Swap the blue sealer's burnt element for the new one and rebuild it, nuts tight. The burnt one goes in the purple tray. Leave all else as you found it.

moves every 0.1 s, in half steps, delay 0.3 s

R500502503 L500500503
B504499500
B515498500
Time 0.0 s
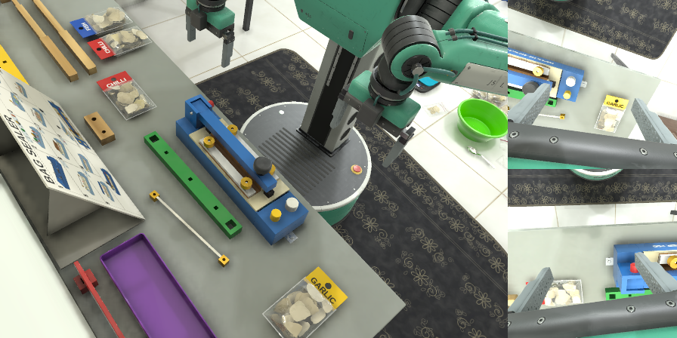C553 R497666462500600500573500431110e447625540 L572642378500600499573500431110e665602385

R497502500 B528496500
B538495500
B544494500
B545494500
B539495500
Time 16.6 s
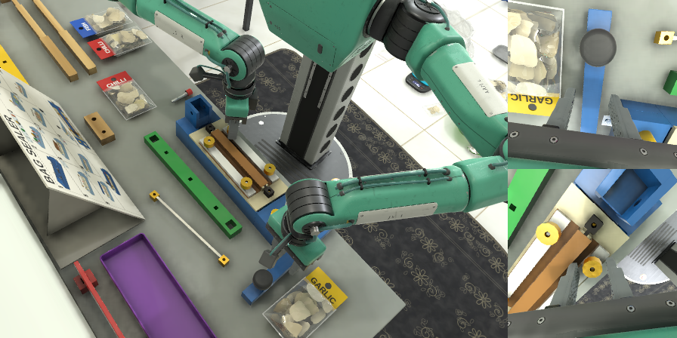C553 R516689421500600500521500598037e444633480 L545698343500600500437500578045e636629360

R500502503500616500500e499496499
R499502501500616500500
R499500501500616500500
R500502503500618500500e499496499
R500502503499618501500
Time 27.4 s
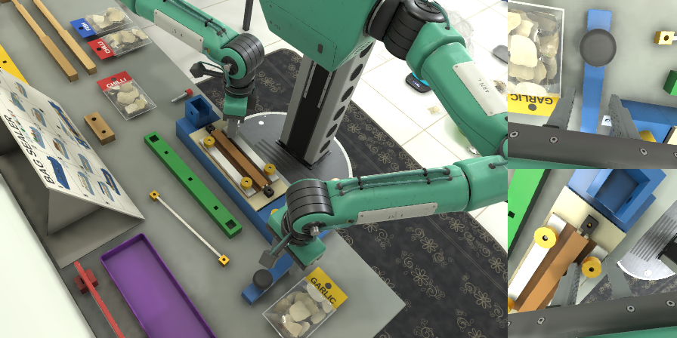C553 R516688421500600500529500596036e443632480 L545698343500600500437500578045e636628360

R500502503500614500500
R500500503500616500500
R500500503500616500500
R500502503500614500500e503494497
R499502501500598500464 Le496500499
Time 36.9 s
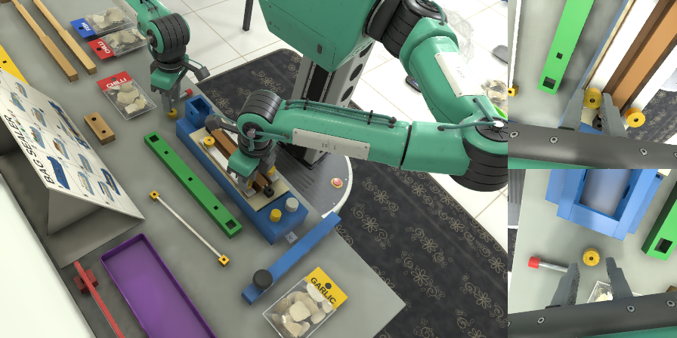C553 R476698446500600500464500407036e425651524 L524690384499600500555500584023e613618358

L500500503501600499500
L500500503500616500500e497498500
L501502501500618500500
L501502501500618500500
L501502501501616501500e497504500
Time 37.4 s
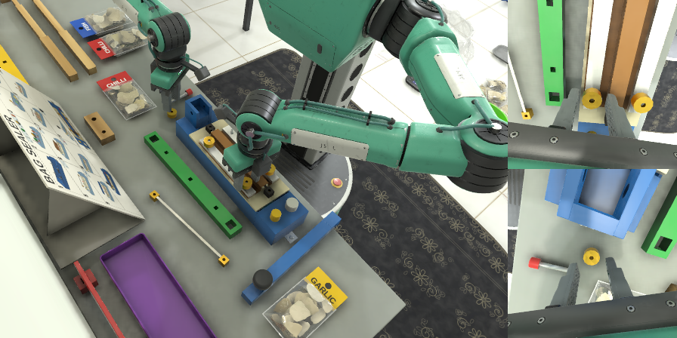C553 R476698447500600500464500407036e425651524 L524689384500600500592500538036e612619358

L501502501501616501500
R501502501 L501500501500616500500e497500500
L501502501500616500500
L500500503500616500500e497500500
L501500501500618500500
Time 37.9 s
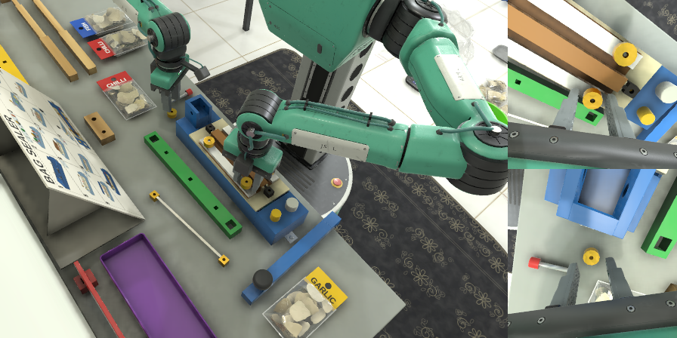C553 R476698447500600500464500407036e425651524 L524690384500600500575500433036e612620358

L501500501500618500500e500498500
L501502501501616501500
L500502503501616501500
L500502500500616500500e494500500
L500502500500616500500
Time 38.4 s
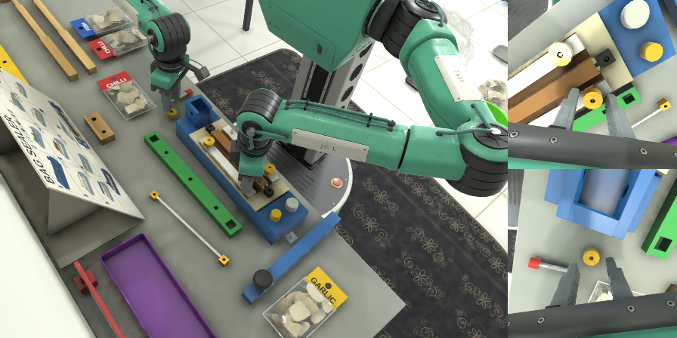C553 R476698447500600500464500407036e425651524 L524689384500600500462500408036e613622358

L500500503500616500500
L501502501500616500500e497500500
L501500501500618500500
L501500501501618501500e503498500
L501502501501616501500
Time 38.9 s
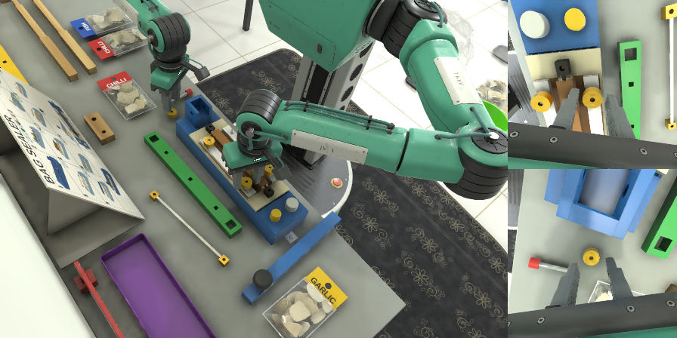C553 R476698446500600500464500407036e425651524 L524690384500600500401500483036e613623357

L501500501500616500500
L501500501500616500500e497496500
L500502503501600501464
L500502503501518501500
L500502503499430501500
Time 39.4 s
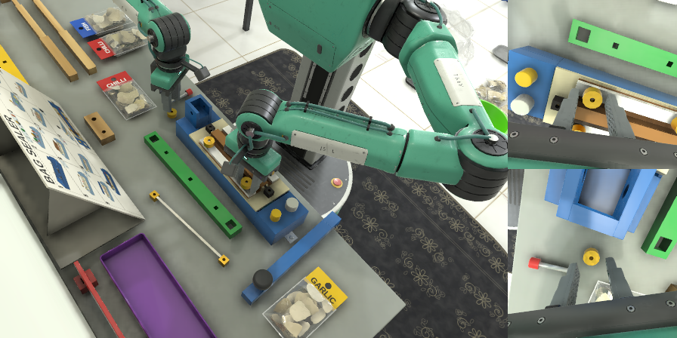C553 R476698446500600500464500407036e425651524 L524689384500600500442500581036e613624357

L500502503499390501500e496492502
L500502503500382500500
L500502503500382500500e500492500
L501502501500384500500
L501502501499384499500e497494500
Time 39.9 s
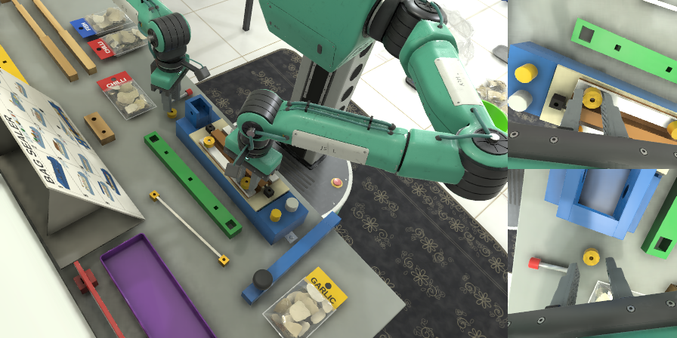C553 R476698447500600500464500407036e425651524 L524689384500600500409500542025e613623357

L501502501499382499500
L501502501499384499500e493488502
L501502501500384500500
L501502501500382500500
L501502501499382499500e494494500
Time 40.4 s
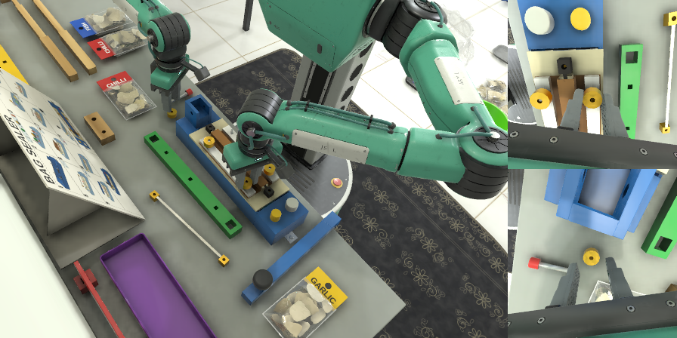C553 R476698447500600500464500407036e425651524 L524689384499600500423499437025e613622358

L501502501499384499500
L503502503500384500500e496492502
L503502503500384500500
L503502503499384499500e496488502
L502502504499382499500
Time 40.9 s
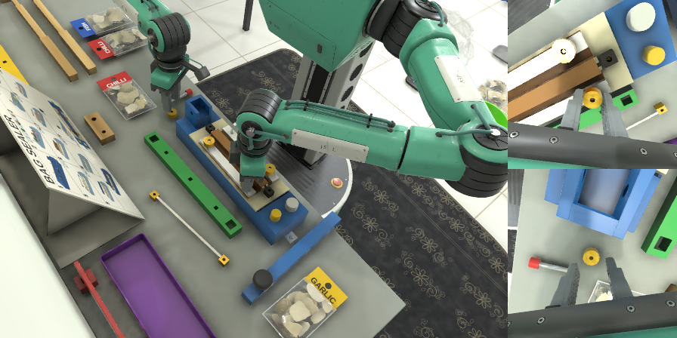C553 R476698446500600500464500407036e425651524 L524689384500600500524500403025e613621358

L502502504499382499500
L502502504500384497500e497490500
L502502504500384497500
L502502504499384499500
L502502504499384499500e493490502
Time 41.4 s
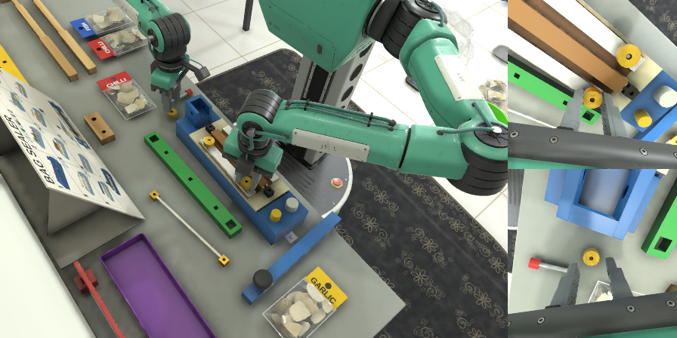C553 R476698446500600500464500407036e425651524 L524689384500600500598500479025e613620358

L502502504501384499500
L500502503501392499500e496488502
L500502503501432499500
hold
hold
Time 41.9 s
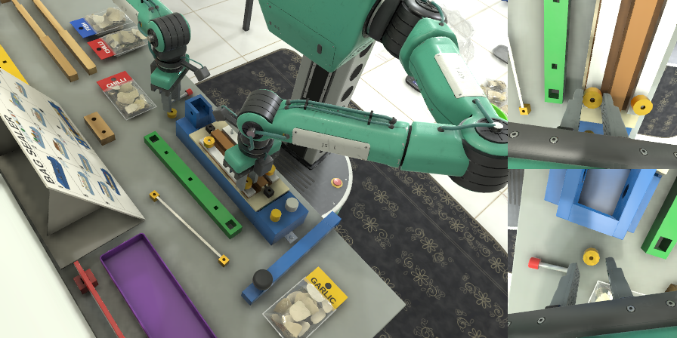C553 R476698447500600500464500407036e425651524 L524689384500600500564500577025e612618358

hold
L500502503501550499512
L500502503500600500500
L500502503500616500500e494502500
L500500503501616499500
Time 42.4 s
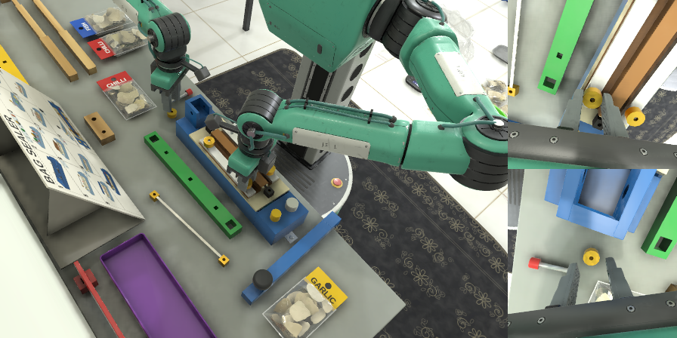C553 R476698446500600500464500407036e425651524 L524689384500600500567500574025e612618358

L500500503503616500500
L501502501501618501500e500502500
L503502500500618500500
L501500501500616500500
L500500503500616500500e497500500
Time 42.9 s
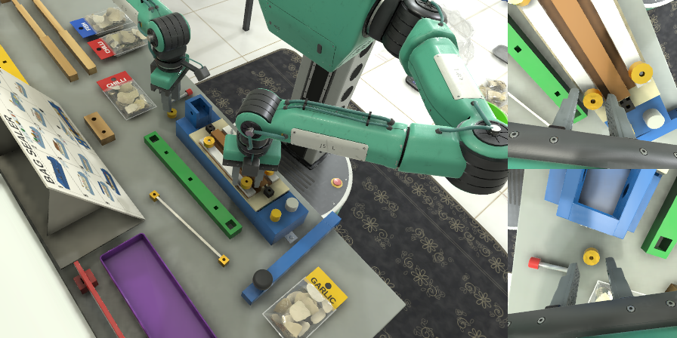C553 R476698447500600500464500407036e425651524 L524689384500600500596500472037e612620358

L501500501500616500500
L501500501500616500500e500498500
L501502501501616501500
L500502503501618501500
L501502501500618500500e497500500
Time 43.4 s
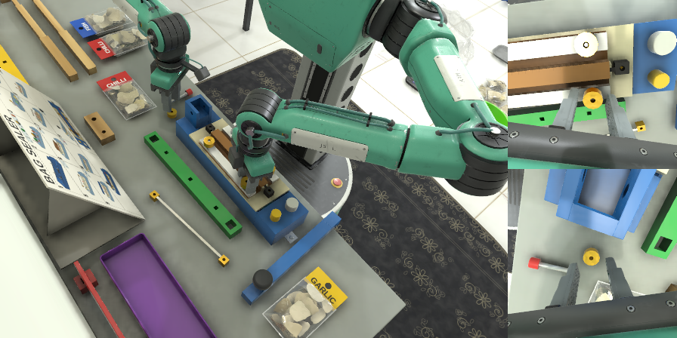C553 R476698447500600500464500407036e425651524 L524689384500600500517500401037e613621358

L501502501500616500500
L500500503500616500500e497496500
L501500501500616500500
L501500501500616500500
L501502501501616501500e500502500
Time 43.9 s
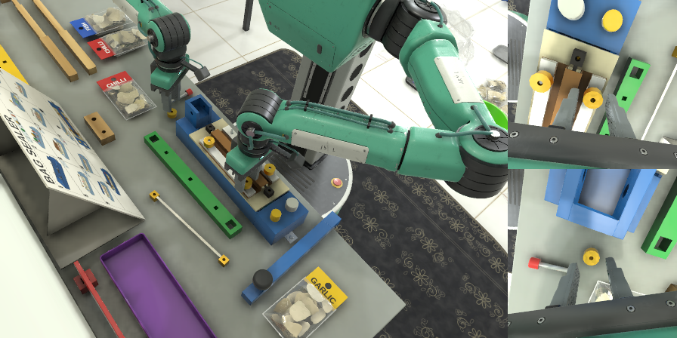C553 R476698447500600500464500407036e425651524 L524689384500600500412500452037e613622358

L500502500501616501500
L500500500500616500500
L501502501500618500500e497496500
L500502503501618501500
L500500503501600501463
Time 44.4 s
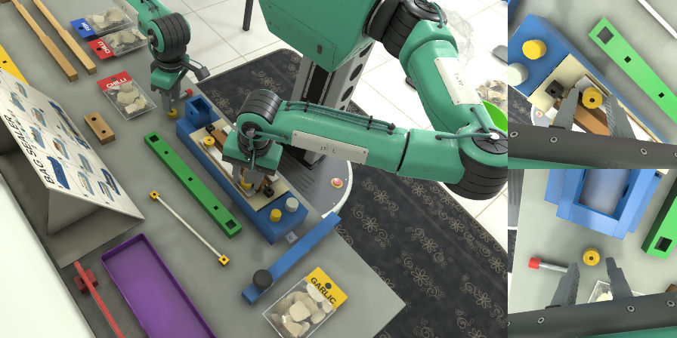C553 R476698447500600500464500407036e425651524 L524689384500600500412500548037e613624357

L501500501499516501500
L501502501499428501500e496492502
L502502504500390500500
L502502504500384500500
L500502503500384500500e496490502
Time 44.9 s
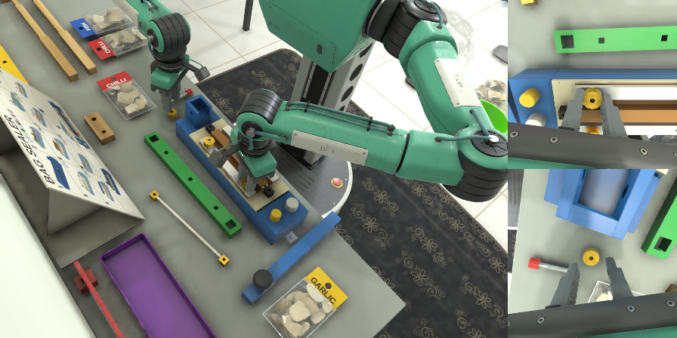C553 R476698446500600500464500407036e425651524 L524689384500600500436500577023e613624357

L500502503499384499500
L500502503499382499500
L500502503500382500500e497496500
L500502503500384500500
L500502503500384500500e496488502
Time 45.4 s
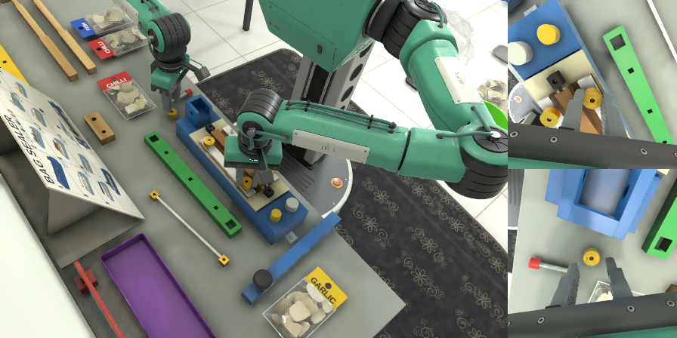C553 R476698446500600500464500407036e425651524 L524689384500600500403499476023e613623357

L500502503500384500500
L500502503499384499500
L500502503499382499500e494494500
L500502503500382500500
L500502503500384500500e500492500
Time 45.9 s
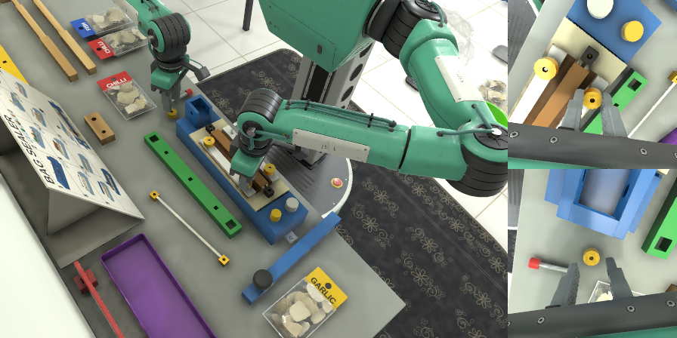C553 R476698447500600500464500407036e425651524 L524689384500600499479499402023e613621358

L500502503500384500500
L500502503500384500500e496490502
L500502503499382499500
L500502503499382499500
L500502503499384499500e493492502
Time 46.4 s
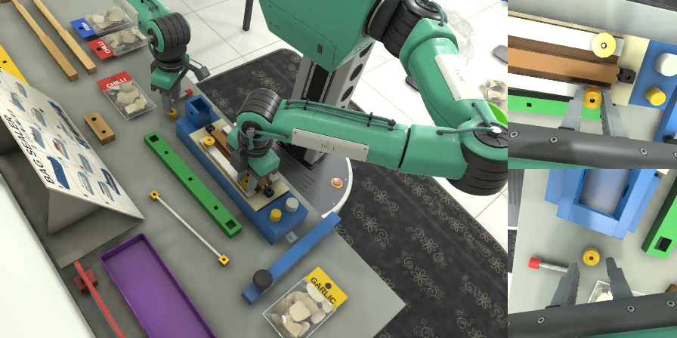C553 R476698446500600500464500407036e425651524 L524689384500600500579500438023e612620358

L500502503499384499500
L500502503499384499500e493490502
L500502503499384499500
L500502503499392499500
L500502503500432500500
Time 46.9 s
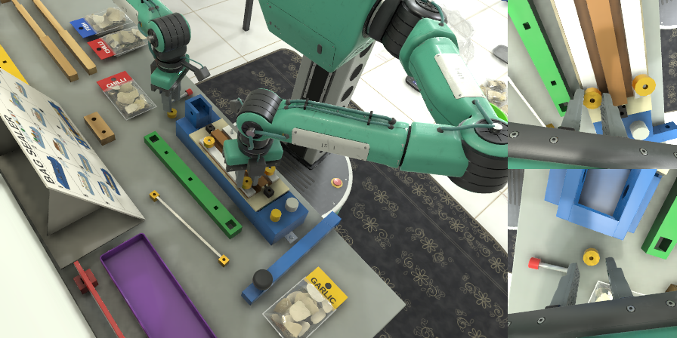C553 R476698446500600500464500407036e425651524 L524689384500600500590500544023e612618358

L500502503500476500500e496492502
hold
hold
L500502503500546500513
L500502503500592500500
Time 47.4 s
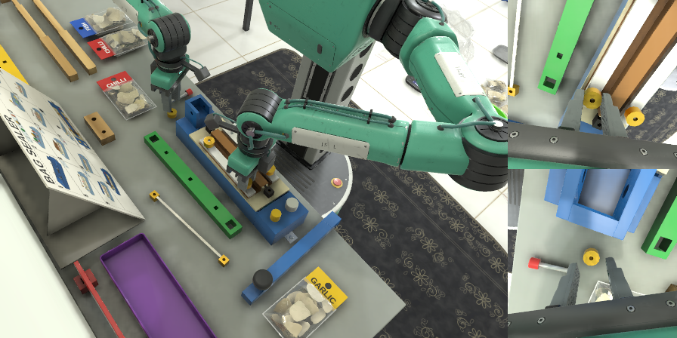C553 R476698447500600500464500407036e425651524 L524689384500600500555500583023e612617358

L501502501500606500500e497500500
L501500501501606501500
L501500501501606501500
L501502501500606500500e497502500
L501502501500606500500
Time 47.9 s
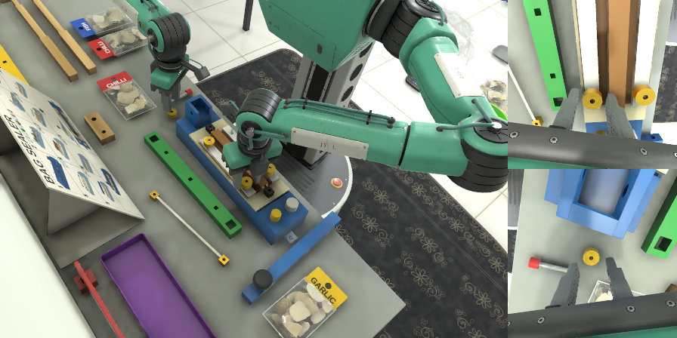C553 R476698447500600500464500407036e425651524 L524689384500600500597500523036e612619358

L501500501500606500500
L501500501500606500500e497500500
L501502501500606500500
L500502503500606500500e497496500
L501502501500606500500
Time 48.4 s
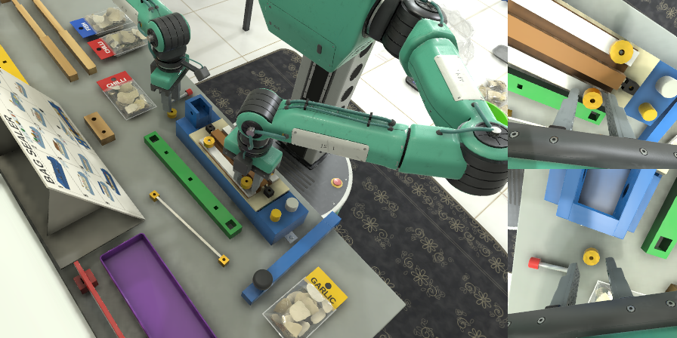C553 R476698447500600500464500407036e425651524 L524689384500600500571500429036e613620358

L501500501500606500500
L501500501500606500500e497502500
L499500501501606501500
L500502503501606501500e500500500
L501502501500606500500
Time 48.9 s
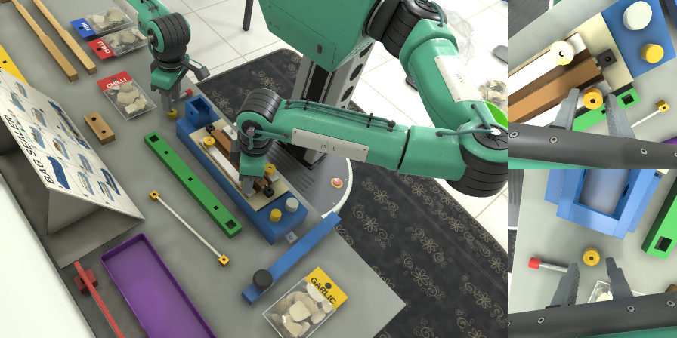C553 R476698446500600500464500407036e425651524 L524689384500600500477500403036e613621358

L501500501500606500500
L501502501500606500500e497500500
L501502501500606500500
L501500501500606500500
L501500501501592501464e500500500
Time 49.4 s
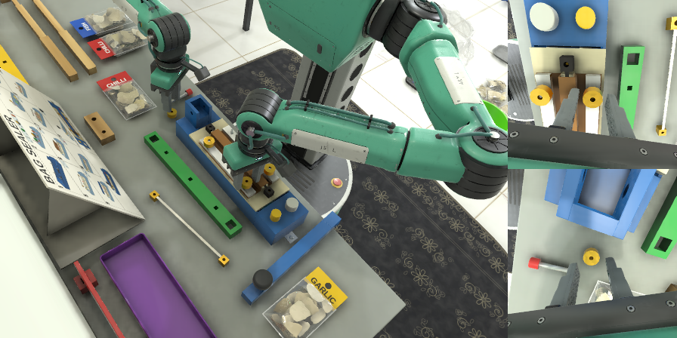C553 R476698446500600500464500407036e425651524 L524689384500600500405500469036e613623357

L500502500501516501500
L499502501499436501500
L501502501497400500500e496490502
L501502501499392499500
L501502501499392499500
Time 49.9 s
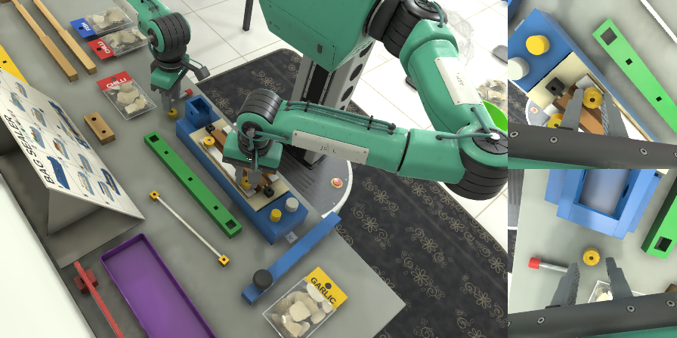C553 R476698447500600500464500407036e425651524 L524689384500600500400500503025e613623357

L501502501500394500500e496492502
L501502501500394500500
L501502501499394499500
L501502501499394499500e497490500
L501500501499394499500
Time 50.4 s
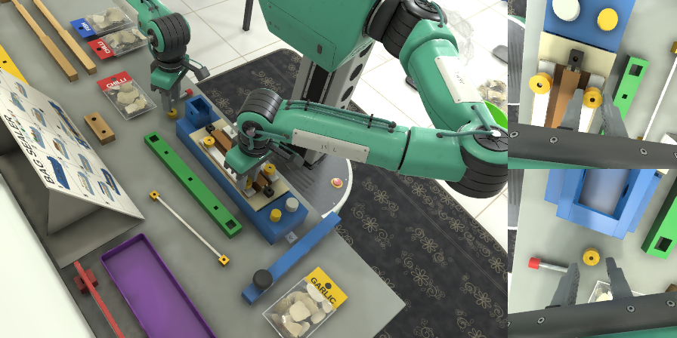C553 R476698447500600500464500407036e425651524 L524689384499600500446500416025e613622358

L503500503499394499500
L503500503499394499500e496488502
L502500504499394499500
L502500504499394499500
L502500504499394499500e497492500
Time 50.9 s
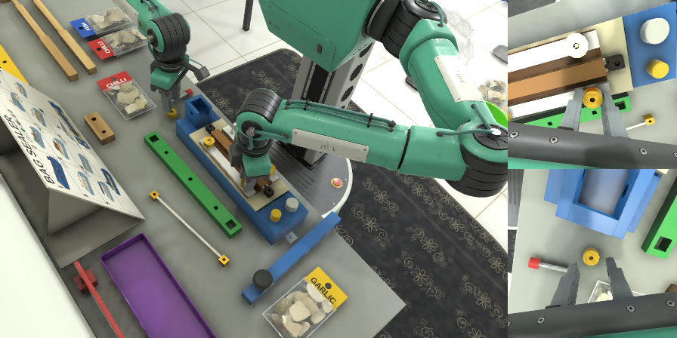C553 R476698446500600500464500407036e425651524 L524689384500600500552500414025e613620358

L502500504499394499500
L502500504499394499500e493488502
L502500504500394497500
L502500504500394497500
L500500503499394499500e493490502
